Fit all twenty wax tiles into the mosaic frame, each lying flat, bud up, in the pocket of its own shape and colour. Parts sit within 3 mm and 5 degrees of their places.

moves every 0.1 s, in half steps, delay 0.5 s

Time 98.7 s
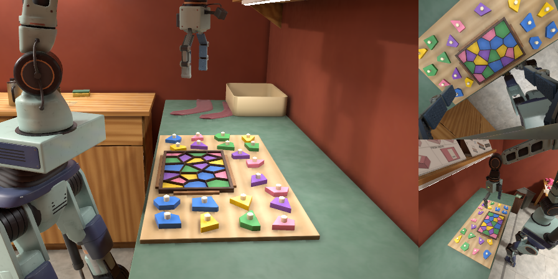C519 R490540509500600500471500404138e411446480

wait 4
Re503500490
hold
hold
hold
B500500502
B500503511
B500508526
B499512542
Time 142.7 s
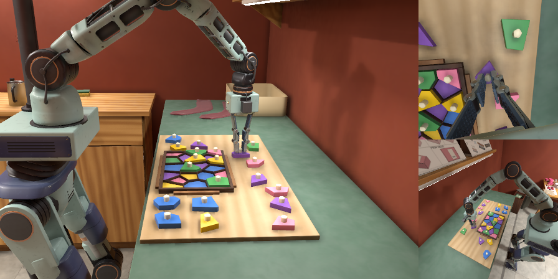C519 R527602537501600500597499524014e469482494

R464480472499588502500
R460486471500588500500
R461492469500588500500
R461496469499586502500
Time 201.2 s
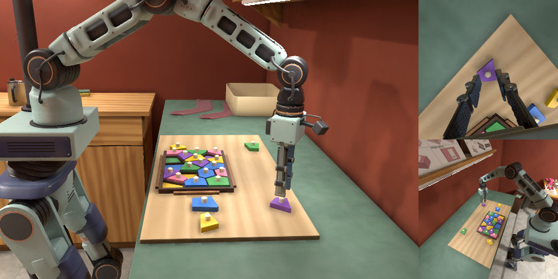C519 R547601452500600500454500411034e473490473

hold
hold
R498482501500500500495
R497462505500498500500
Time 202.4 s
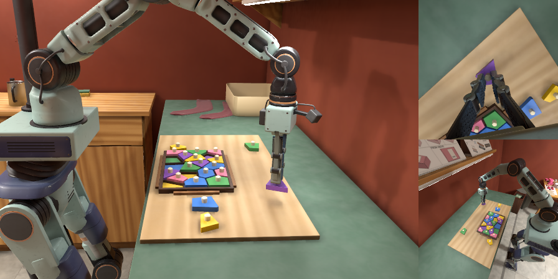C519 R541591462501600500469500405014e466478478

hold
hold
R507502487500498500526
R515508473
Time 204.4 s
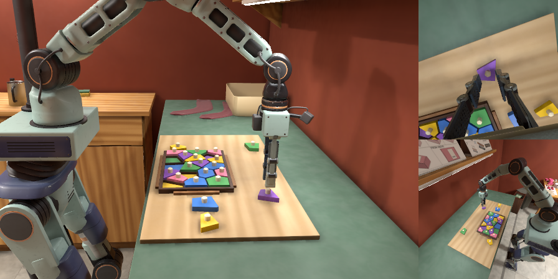C519 R540600464500600500500500400034e467481475

R500502500
hold
hold
R500482500
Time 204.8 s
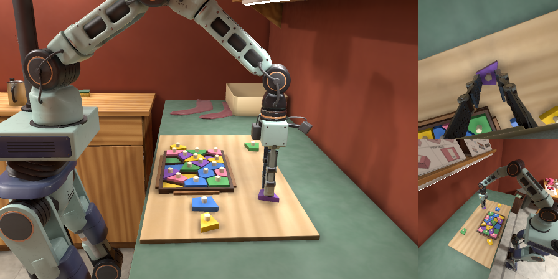C519 R540605464500600500500500400022e469484474

R497462505500498500500
R486442523500488500500
R471434546499476502500
R459444570498470501500
R451468584499470502500
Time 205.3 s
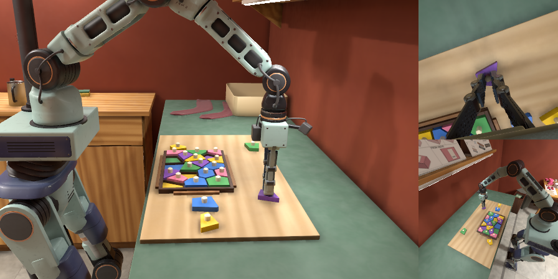C519 R540605464500600500500500400014e469483475

R446486593499470502500
R442496592499470502500
R442500594502470501500
R444500595502470501500
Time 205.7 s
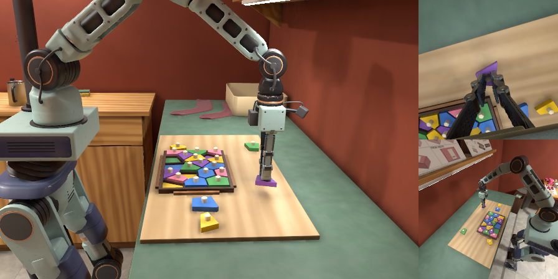C519 R534591473500600499515499401014e461473479

R444500593501470502500
R444502593499470502500
R444504593500470500500
R445510591500470500500
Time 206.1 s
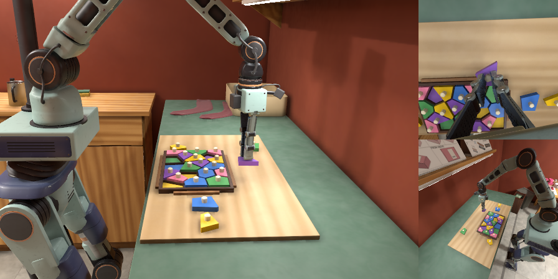C519 R524590491500600499534499406014e454465486

R455522577502474501500
R463532561501478502500
R478532536501484502500
R492526514502492501500
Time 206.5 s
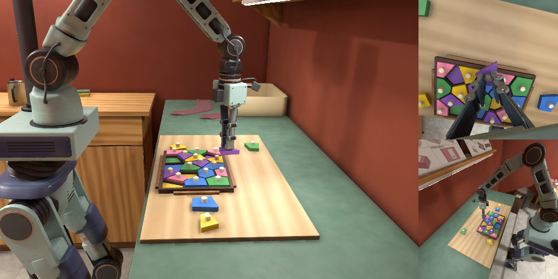C519 R510590514500600499557499418014e449461494

R498516501
hold
R500500500
hold
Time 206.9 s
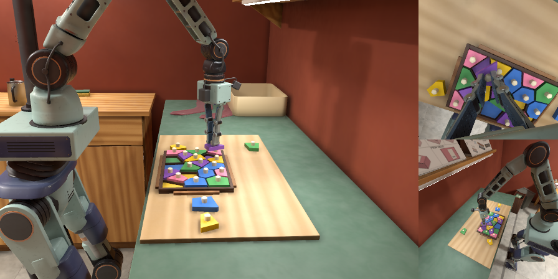C519 R502596528500600499570500429014e449462500

hold
hold
R502510501
R502522501498500499500
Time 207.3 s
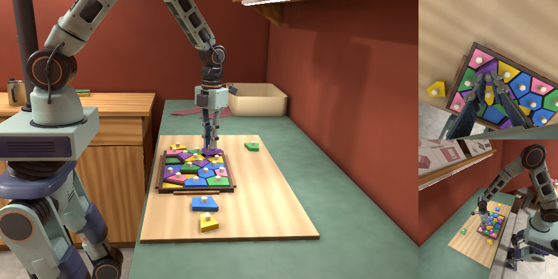C519 R502598528500600500571500430014e451463499

R501524498
R500520500
R500514500
R500510500500500500510
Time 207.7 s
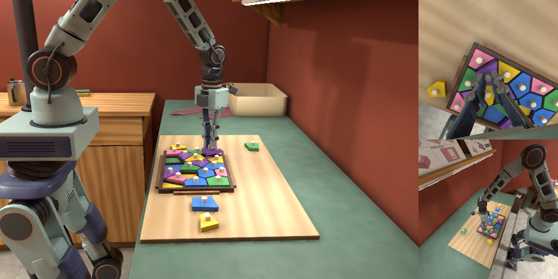C519 R502600528500600500571500430014e451464500

R500506500500500500509
hold
hold
hold
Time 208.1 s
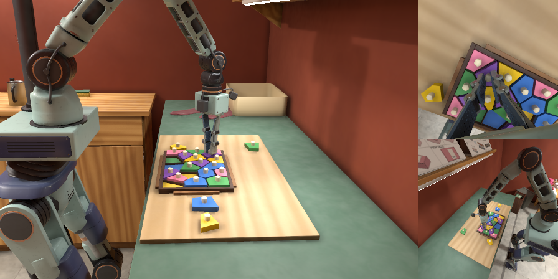C519 R502603528500600499571500430014e454466501

hold
R498484499
R503466503500498500500
R524456519500492500500
R548458538500484500511
R567472553500478500500
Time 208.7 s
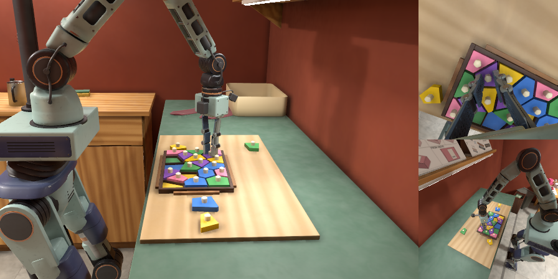C519 R502604528500600499571500430023e454466501

R573486559500476500500
R577496562500476500500
R577500562500476500500
R577504560502476499500
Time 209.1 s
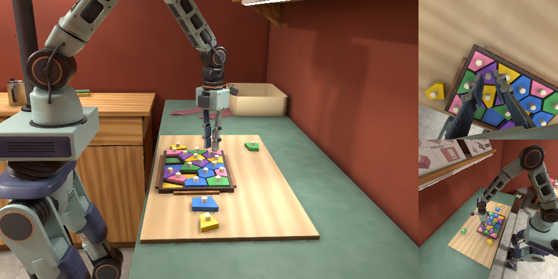C519 R506597531500600499574499433023e453465501

R575506559502476499500
R567510551501480498500
R555516543501482498500
R536518528501488498500
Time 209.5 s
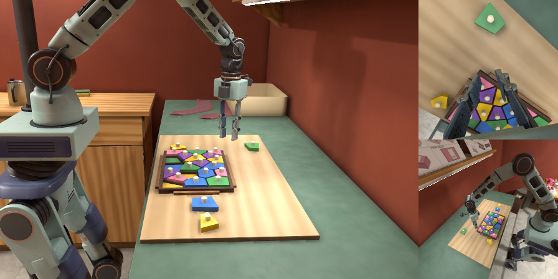C519 R524594545499600499586500449034e463476506

R521518516501492498500
R509510506
hold
hold
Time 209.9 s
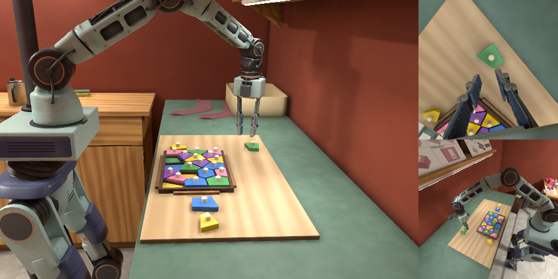C519 R538596556499600499593501464034e472491513

R500516500
R502532501
R502534501
R502522501502500499475
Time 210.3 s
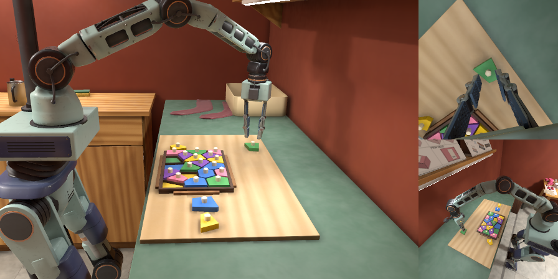C519 R541599558499600499594500467034e473495515

R498512499
R500504500
R500502500
hold
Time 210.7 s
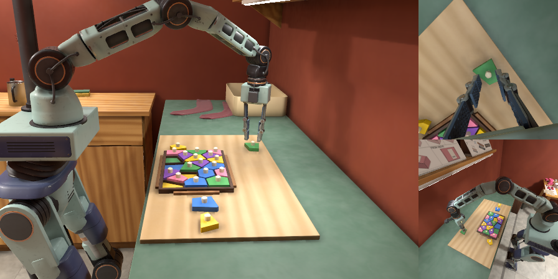C519 R541604559500600499594500467034e475497515

hold
hold
hold
R500484500
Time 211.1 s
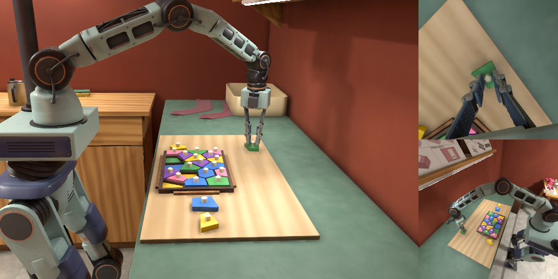C519 R541605559500600500594500467014e475498515

R497466497500506500500
R482444491500532500500
R465438483499562502500
R448446472499580502500
R431462463498588501500
R424478459499590502500
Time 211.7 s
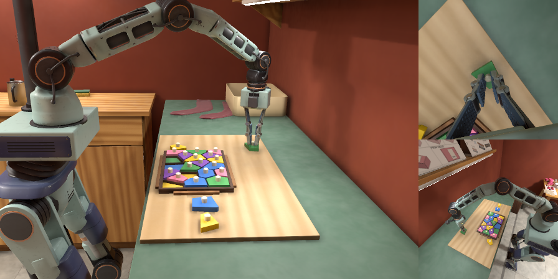C519 R541603558500600500594500467014e474495514

R422492459499588502500
R423500457499586502500
R422500459499588502500
R423498457499588502500
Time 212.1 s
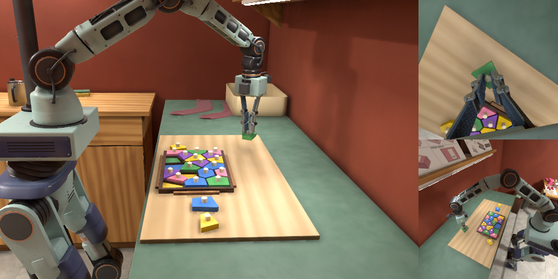C519 R530591552501600500562499421014e464479513

R421500456499590502500
R421500456499590502500
R421500456498588501500
R422500459498586501500
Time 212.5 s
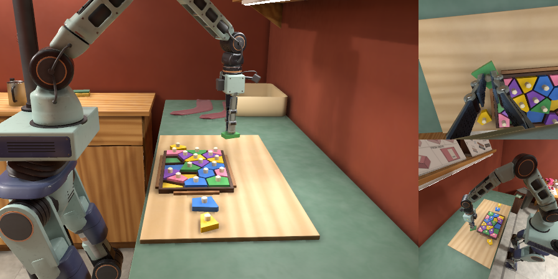C519 R513590543501600500499500400014e451466512

R422500459499588502500
R424506457499588502500
R424514457499588502500
R437524465499578502500
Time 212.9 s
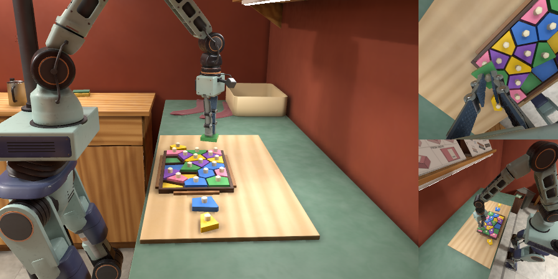C519 R495590534501600500437501423014e438457511

R451530473499564502500
R473530485499544502500
R489524495500524500500
R498514499498510499500
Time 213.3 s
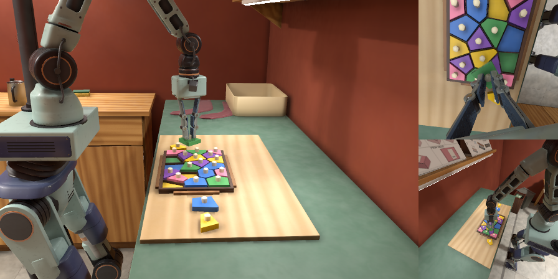C519 R480591526500600500404500471014e427452510

hold
hold
hold
R502510501
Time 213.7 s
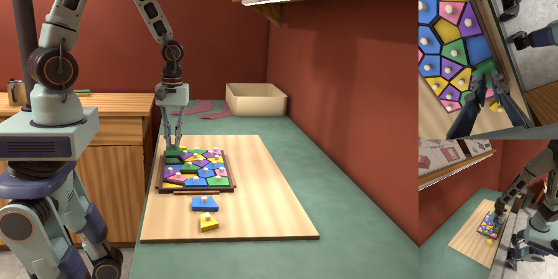C519 R471597521500600500401500512014e427452511

R502522501
R502524501502498501500
R500520500
R498514499
